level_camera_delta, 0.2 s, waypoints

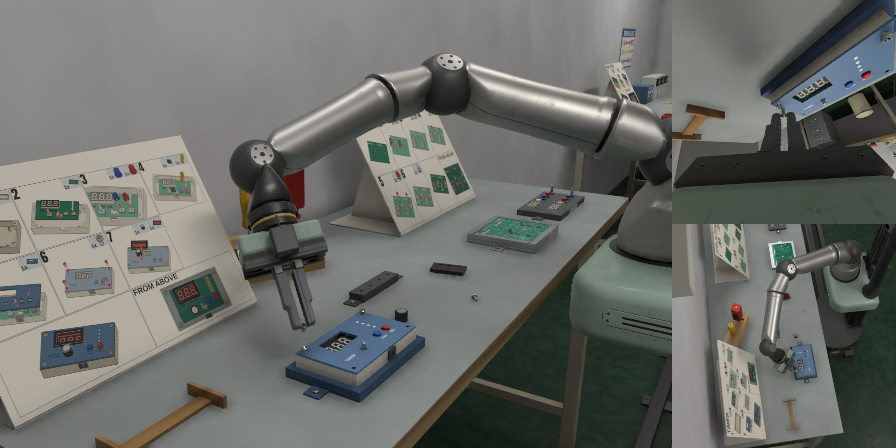R -45 348 762, 30 77 -56, 94 -14 31, 8. Base. Camera 422, 0 28 96, 100 0 0

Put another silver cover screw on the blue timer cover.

R537499469467492495492 B500500500
